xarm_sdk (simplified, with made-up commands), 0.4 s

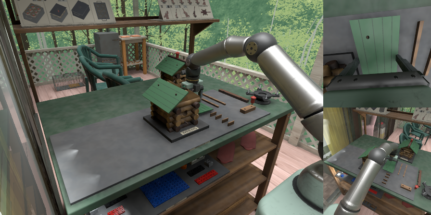R 696 -47 36, -1 -1 -100, 0 -100 1, 110. Camera -55 643 504, 75 -50 -44, -55 -83 0
arm.set_servo_cartesian([696.3, -46.8, 35.7, 179.7, 0.3, -0.3])
arm.set_gripper_position(850)

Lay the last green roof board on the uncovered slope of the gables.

arm.set_servo_cartesian([696.7, -53.9, 23.1, 179.8, 0.0, -0.1])
